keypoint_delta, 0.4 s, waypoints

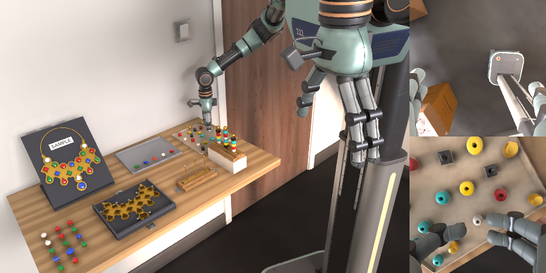R -39 710 1338, 0 100 0, -7 0 100, 22, tips 0 -21 129, 12 17 130, -12 17 130. L 163 244 428, 0 100 0, -29 0 96, 126, tips 0 75 145, 12 -74 147, -12 -74 147. Base. Camera 739, -4 49 87, 100 8 0

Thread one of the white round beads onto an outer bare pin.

R500503500499500505500500496t500504500i500500501m500500501 L500500500 B500500500
